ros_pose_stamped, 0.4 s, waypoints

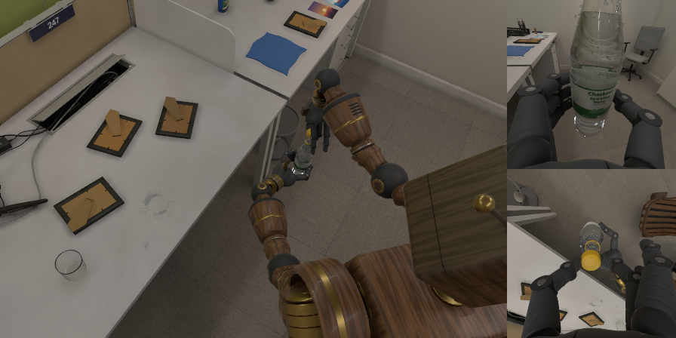R 713 -42 1035, 0 0 -100, -100 -3 0, 24, tips 0 -22 144, 23 78 146, 0 19 146, -23 78 146. L 709 -42 862, 53 -84 -14, -85 -53 0, 53, tips 0 37 144, 23 -34 146, 0 -33 146, -23 -33 146. Camera -78 470 2086, 53 -22 -82, -25 -96 9
right_pose: {position: {x: 0.7132, y: -0.0424, z: 1.0352}, orientation: {x: 0.719, y: -0.695, z: -0.001, w: 0.002}}
right_gripper: {position: 0.0238}
right_thumb: {thumb_x: 0.0000, thumb_y: -0.0222, thumb_z: 0.1442}
right_index: {index_x: 0.0230, index_y: 0.0779, index_z: 0.1455}
right_middle: {middle_x: 0.0000, middle_y: 0.0193, middle_z: 0.1460}
right_ring: {ring_x: -0.0230, ring_y: 0.0779, ring_z: 0.1456}
left_pose: {position: {x: 0.7092, y: -0.0416, z: 0.8616}, orientation: {x: 0.661, y: -0.366, z: 0.573, w: 0.317}}
left_gripper: {position: 0.0530}
left_thumb: {thumb_x: 0.0000, thumb_y: 0.0372, thumb_z: 0.1445}
left_index: {index_x: 0.0230, index_y: -0.0335, index_z: 0.1464}
left_middle: {middle_x: 0.0000, middle_y: -0.0335, middle_z: 0.1464}
left_ring: {ring_x: -0.0230, ring_y: -0.0334, ring_z: 0.1464}

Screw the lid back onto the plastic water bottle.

right_pose: {position: {x: 0.7137, y: -0.0404, z: 1.0350}, orientation: {x: 0.719, y: -0.695, z: -0.001, w: 0.002}}
right_gripper: {position: 0.0091}
right_thumb: {thumb_x: 0.0000, thumb_y: 0.0056, thumb_z: 0.1313}
right_index: {index_x: 0.0230, index_y: 0.0778, index_z: 0.1456}
right_middle: {middle_x: 0.0000, middle_y: -0.0217, middle_z: 0.1220}
right_ring: {ring_x: -0.0230, ring_y: 0.0778, ring_z: 0.1456}
left_pose: {position: {x: 0.7098, y: -0.0403, z: 0.8632}, orientation: {x: 0.661, y: -0.365, z: 0.574, w: 0.317}}
left_gripper: {position: 0.0380}
left_thumb: {thumb_x: 0.0000, thumb_y: 0.0068, thumb_z: 0.1356}
left_index: {index_x: 0.0230, index_y: -0.0173, index_z: 0.1433}
left_middle: {middle_x: 0.0000, middle_y: -0.0173, middle_z: 0.1433}
left_ring: {ring_x: -0.0230, ring_y: -0.0173, ring_z: 0.1432}
